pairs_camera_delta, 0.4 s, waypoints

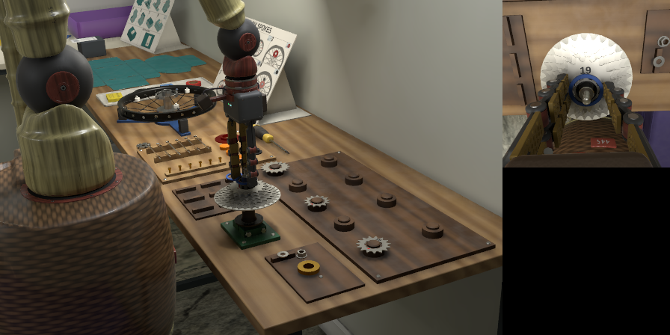R -10 10 1407, 5 93 38, 41 32 -85, 43. Camera 1487, -6 -92 -38

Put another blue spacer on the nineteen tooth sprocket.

position x=+1 y=+10 z=+3 grip=-6
